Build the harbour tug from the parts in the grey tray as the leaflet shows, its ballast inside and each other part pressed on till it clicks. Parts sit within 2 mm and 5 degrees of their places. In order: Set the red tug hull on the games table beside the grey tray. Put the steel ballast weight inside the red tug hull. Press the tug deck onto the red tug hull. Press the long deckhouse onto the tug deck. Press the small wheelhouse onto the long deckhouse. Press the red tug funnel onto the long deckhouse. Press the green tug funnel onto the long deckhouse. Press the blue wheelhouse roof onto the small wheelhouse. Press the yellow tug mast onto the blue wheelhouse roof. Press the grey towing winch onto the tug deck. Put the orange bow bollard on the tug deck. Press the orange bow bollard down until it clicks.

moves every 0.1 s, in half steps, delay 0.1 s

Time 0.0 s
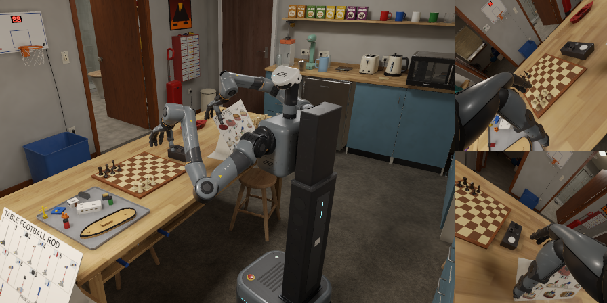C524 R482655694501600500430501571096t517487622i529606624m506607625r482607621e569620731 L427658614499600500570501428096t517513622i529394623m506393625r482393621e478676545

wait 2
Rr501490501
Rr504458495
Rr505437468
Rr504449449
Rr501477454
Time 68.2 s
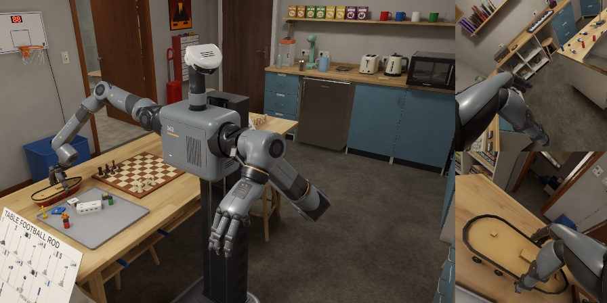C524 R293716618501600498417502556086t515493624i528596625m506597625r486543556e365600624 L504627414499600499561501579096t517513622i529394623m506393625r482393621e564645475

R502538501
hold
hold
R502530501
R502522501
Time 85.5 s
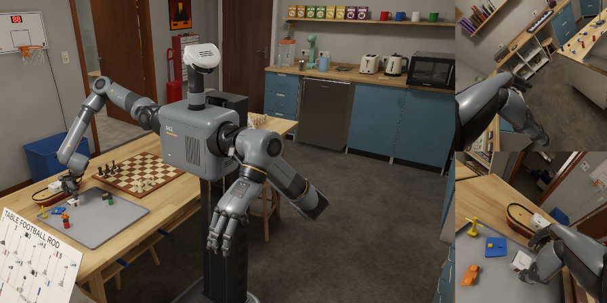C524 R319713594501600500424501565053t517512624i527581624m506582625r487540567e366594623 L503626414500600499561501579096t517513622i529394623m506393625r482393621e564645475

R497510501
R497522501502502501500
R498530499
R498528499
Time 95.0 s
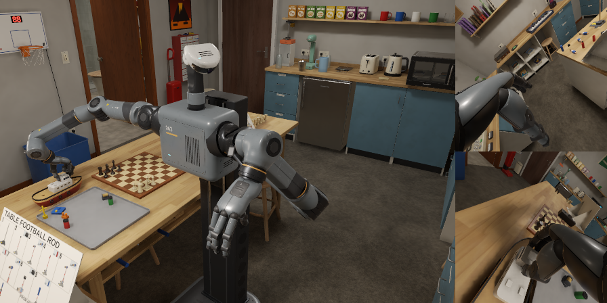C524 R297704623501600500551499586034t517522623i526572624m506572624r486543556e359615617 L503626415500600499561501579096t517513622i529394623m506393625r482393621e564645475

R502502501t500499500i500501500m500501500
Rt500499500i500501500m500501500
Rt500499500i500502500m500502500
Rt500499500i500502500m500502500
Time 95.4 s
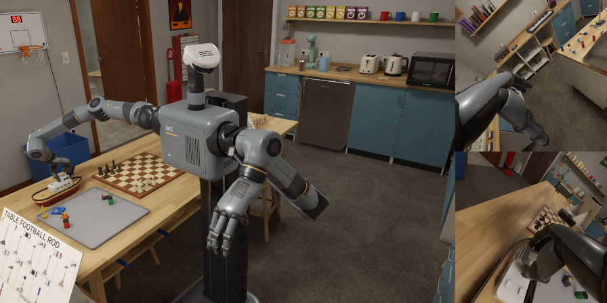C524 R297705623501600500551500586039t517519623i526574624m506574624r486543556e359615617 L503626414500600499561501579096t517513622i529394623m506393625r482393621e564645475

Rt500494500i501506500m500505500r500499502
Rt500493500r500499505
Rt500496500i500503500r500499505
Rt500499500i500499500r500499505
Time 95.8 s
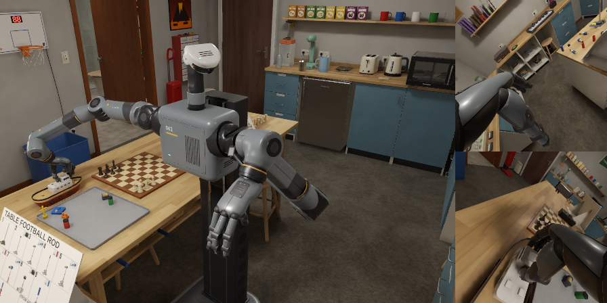C524 R297705623501600500551500586050t517513623i527579624m506578624r487542560e359615617 L503626415500600499561501579096t517513622i529394623m506393625r482393621e564645475

R500496500t500502500i500499500r500499505
R500478500r500499504
R503456497t500504500i500498500m500497500r500499503
R523440492500506500500t500505500i500496500m500495500
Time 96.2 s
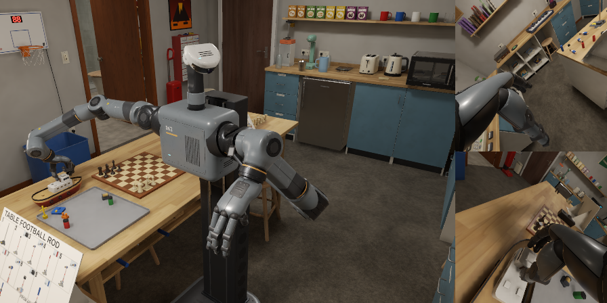C524 R297700622501600500551499586047t517515623i526578624m506578624r487540566e360612619 L503626415500600499561501579096t517513622i529394623m506393625r482393621e564645475

R547438484500512500500i500496500r500500501
R570450474500518500500t500504500i500496500m500496500
R586468463500522500500t500503500i500499500m500498500
R589484454500526500500t501515497i499493499m500493498r500500498
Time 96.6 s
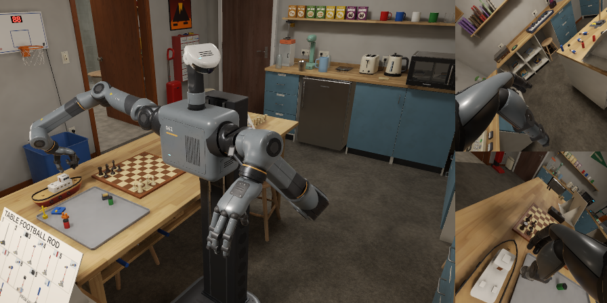C524 R311689617500600501561500579037t517520623i526574624m506573624r487540567e365596623 L503626415500600499561501579096t517513622i529394623m506393625r482393621e564645475

R587492448499528497500t500500501i500501500m500499500r500500501
R580498439499530497500t501512497i499494499m500494498r500500499
R573500430498532499500t499494501i500501501m500503501r500500501
R563502417498534499500
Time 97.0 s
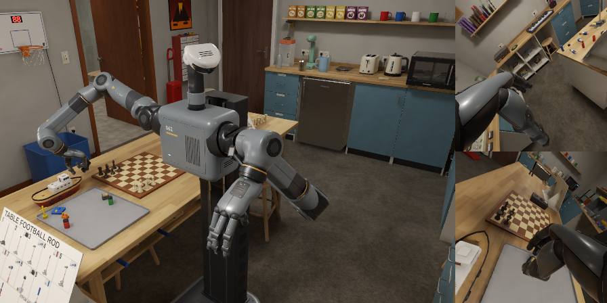C524 R329688604500600501577500564023t517529622i526569624m506568623r487540566e368589623 L503626415500600499561501579096t517513622i529394623m506393625r482393621e564645475

R549502410498534499500
R534504404498534499500i500501500
R520506400498532499500
R506508399498530499500e469560479
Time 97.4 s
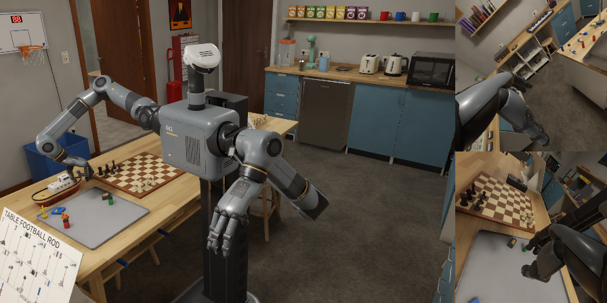C524 R336689583499600501590500543034t516522623i526572625m506572624r487540567e365596622 L503626414500600499561501579096t517513622i529394623m506393625r482393621e564645475

R495514399498530499500
R485524402498528499500
R480536410500524500500
R476548419499520502500
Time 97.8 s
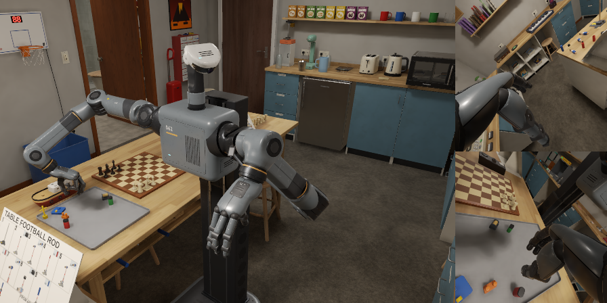C524 R333693562500600501597499524034t516522623i526572625m506572624r487540567e357613614 L503626414500600499561501579096t517513622i529394623m506393625r482393621e564645475

R476558435499516502500
R482564458497510501500
R490562481499506502500
R498548495499502502500
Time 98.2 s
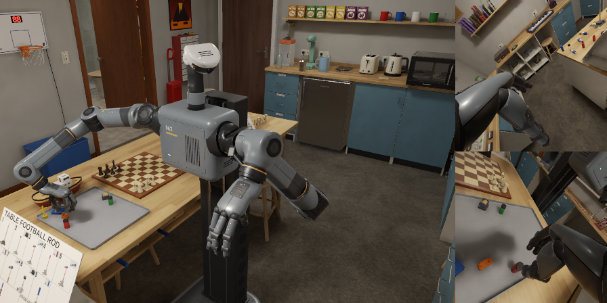C524 R329707551501600501599499515034t516522623i526572625m506572624r487540567e355625604 L503626414500600499561501579096t517513622i529394623m506393625r482393621e564645475

R500534500
R499520504
hold
R500500500
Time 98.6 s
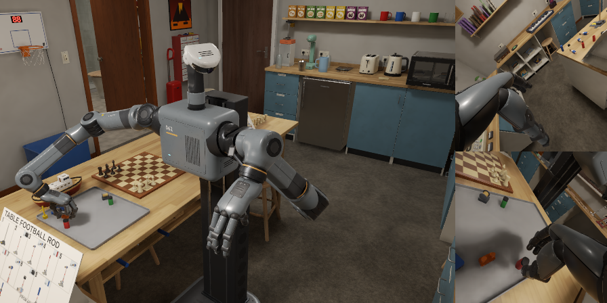C524 R329711551500600500599500515034t516522623i526572625m506572624r487540567e355628603 L503626414500600499561501579096t517513622i529394623m506393625r482393621e564645475

hold
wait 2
R501512498500494500500
R499524497500488500500
R499524497500490500500
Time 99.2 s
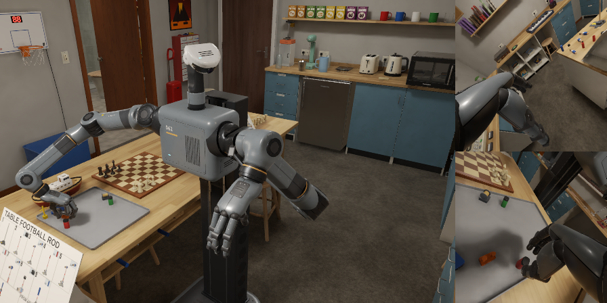C524 R329713551500600500598500518034t516522623i526572625m506572624r487540567e355630601 L503626415500600499561501579096t517513622i529394623m506393625r482393621e564645475

R501520498t501503500i500497500m500498500
R500516500t501505500i500495500m500495500
R502514501
R500508500t500504500i500495500m500495500
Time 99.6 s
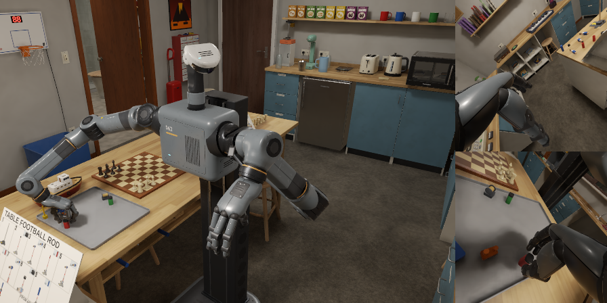C524 R329717551500600500598500521027t517525623i525568625m506569624r487540567e355632599 L503626414500600499561501579096t517513622i529394623m506393625r482393621e564645475

R499504502t500504500i500495500m500495500
Ri500495500m500495500
Rt500503500i500495500m500495500
Rt500504500m500495500
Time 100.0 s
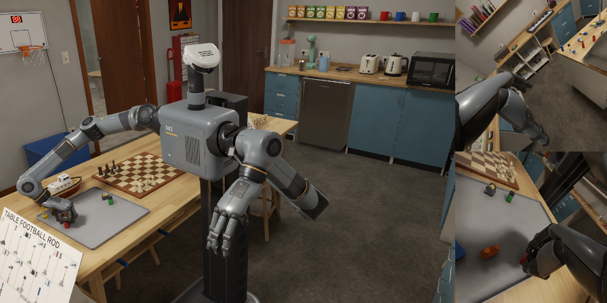C524 R329718551500600500598500521018t517529623i525563625m506563624r487540567e355632599 L503626414500600499561501579096t517513622i529394623m506393625r482393621e564645475

Rt500499500i500500499m500495500
Rt500505499i500497499m500498499
Rt501516496i499492498m500495497r500500498
Rt502520493i499490497m500494496r500500497
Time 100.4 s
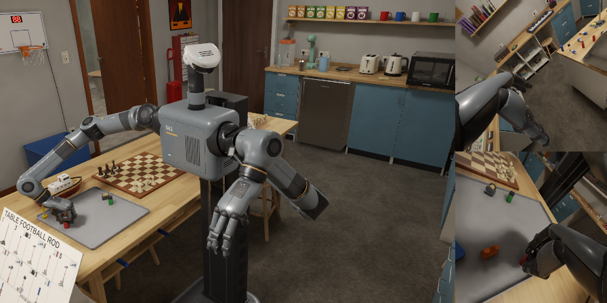C524 R329718551500600500598500521016t517528624i525561624m506560625r487540567e355632599 L503626414500600499561501579096t517513622i529394623m506393625r482393621e564645475

Rt502518494m500493496
Rt502519494i499489496m500491496r500500497
Rr500500497
Rr500500497
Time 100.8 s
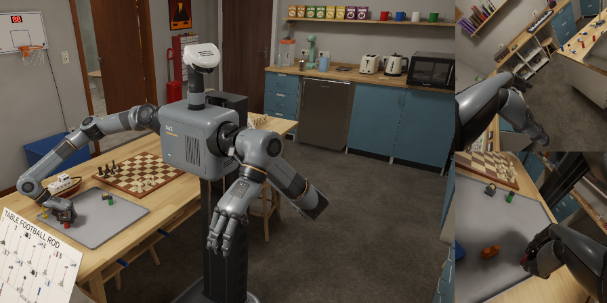C524 R329718551500600500598500521014t516531623i525561624m506560624r487540563e355632599 L503626414500600499561501579096t517513622i529394623m506393625r482393621e564645475

Rt503520494i499488497r500500497
R500496500t503520493i499488496m500490496
R500474500t503521493r500501497
R498450499i499487496
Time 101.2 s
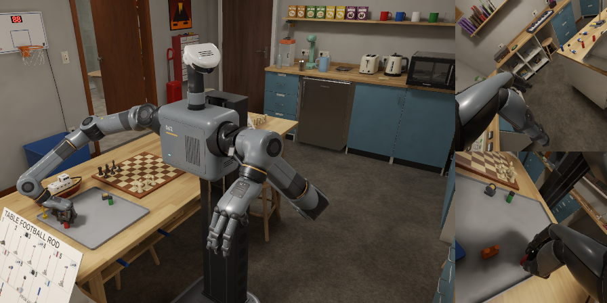C524 R329717551500600500598500521013t516531623i525561625m506560624r487540559e355631600 L503626414500600499561501579096t517513622i529394623m506393625r482393621e564645475

R501424498t503522493
R501406503t503523492i499487495r500501499
R505400519501496498500t504524491i499486494m500489495
R510408540499492497500t504525491m500488495r500501499
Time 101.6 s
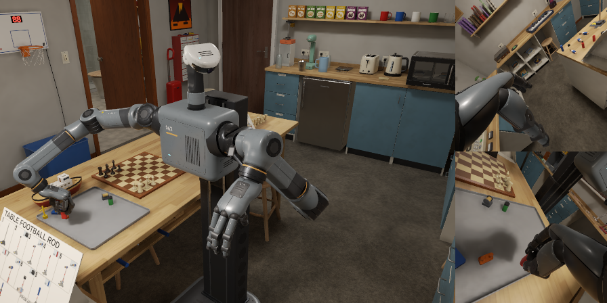C524 R329700552499600500598501522013t516531623i525560625m506560624r487542557e355620606 L503626414500600499561501579096t517513622i529394623m506393625r482393621e564645475

R510426566501486498500
R511444586500480500500
R508462600501476498500
R501476606501474498500
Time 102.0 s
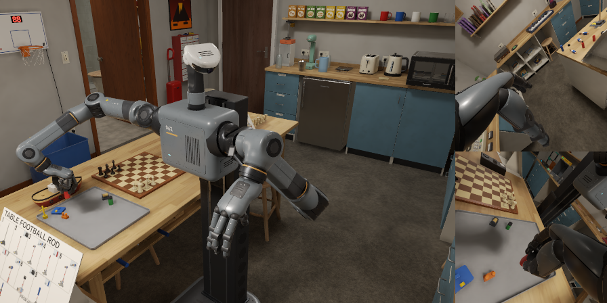C524 R332685567499600500594501533013t517531623i525560625m506560624r486543556e360604618 L503626415500600499561501579096t517513622i529394623m506393625r482393621e564645475

R488490607501472498500
R474496604501468498500
R457498597501466498500
R441500589503468499500
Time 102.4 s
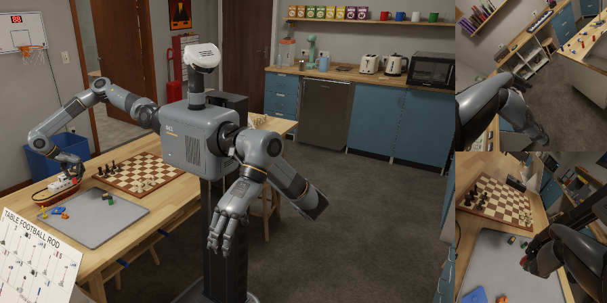C524 R328683590500600499585500553013t517531623i525560625m506560624r486543556e366593622 L503626414500600499561501579096t517513622i529394623m506393625r482393621e564645475

R426502578502468501500
R416504566502468501500
R407508549502472501500
R401512538502474501500
